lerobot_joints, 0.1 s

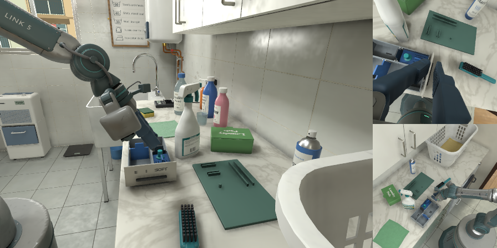R joints -33 -11 133 -17 26 -154, 409 208 141, 52 18 -84, 35 -94 2, 12. Torso joints 83. Base. Camera 561 -306 395, -11 93 -35, 99 13 2
{"j1.pos": -33.2, "j2.pos": -11.2, "j3.pos": 133.3, "j4.pos": -17.3, "j5.pos": 26.5, "j6.pos": -154.4, "grip.pos": 13, "t1.pos": 83.3, "forward.pos": 0.0, "left.pos": 0.0, "turn_left.pos": 0.0}

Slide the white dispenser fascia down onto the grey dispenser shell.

{"j1.pos": -33.7, "j2.pos": -16.8, "j3.pos": 132.0, "j4.pos": -14.5, "j5.pos": 33.4, "j6.pos": -157.3, "grip.pos": 13, "t1.pos": 83.2, "forward.pos": 0.0, "left.pos": -0.1, "turn_left.pos": 0.0}
